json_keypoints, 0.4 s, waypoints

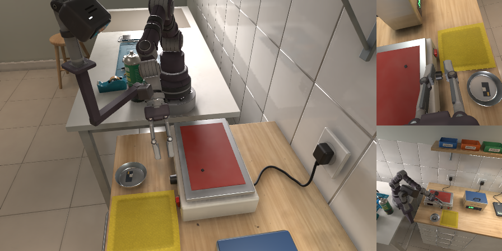R 257 -343 124, 57 -46 -68, -63 -78 0, 17. Camera 528 -617 526, -45 61 -65, 80 60 0
{"arm": {"points": [188.8, -287.7, 205.0, 268.9, -329.2, 123.7, 245.8, -357.5, 123.7]}}

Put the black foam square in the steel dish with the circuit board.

{"arm": {"points": [260.4, -272.2, 196.9, 342.5, -285.9, 107.9, 325.5, -324.2, 108.0]}}
